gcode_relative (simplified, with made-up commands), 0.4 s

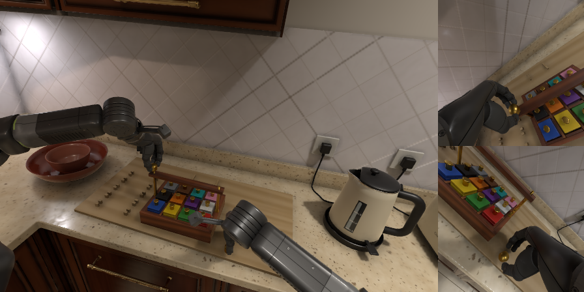R 467 -183 48, 0 0 -100, 98 17 0, 31, tips 15 24 125, 24 69 125, 6 69 125, -10 40 66, -22 39 59. L 553 100 182, 0 0 -100, -100 -6 0, 17, tips 15 -30 124, 24 -62 125, 6 -62 125, -10 -43 56, -22 -42 51. Base. Camera 46 -227 588, 85 20 -49, 28 -96 8

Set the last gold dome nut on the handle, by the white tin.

T1 G91 G1 X0.0 Y1.3 Z-0.1 A0.0 B0.0 C0.0 S30.7
T2 G91 G1 X0.5 Y0.5 Z-0.1 A0.0 B0.0 C0.0 S1.3
